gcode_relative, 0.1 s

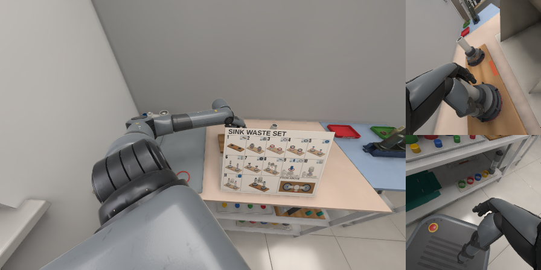R 190 -65 478, -37 37 -85, 90 -9 -43, 96, tips 17 -13 122, 29 106 123, 6 107 125, -18 107 121. L 571 397 905, 1 0 -100, -94 34 -1, 56, tips 17 -10 124, 27 -82 125, 6 -83 124, -13 -40 67. Base. Head 54 46. Camera 98 65 1465, 41 56 -72, 81 -59 0

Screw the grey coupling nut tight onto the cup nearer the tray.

T2 G91 G1 X0.0 Y0.0 Z0.0 A0.0 B0.0 C0.0 S54.2
T2 M100 (thumb) -0.4 -2.9 0.0
T2 M100 (index) -0.2 1.7 0.0
T2 M100 (middle) 0.0 1.5 -0.8
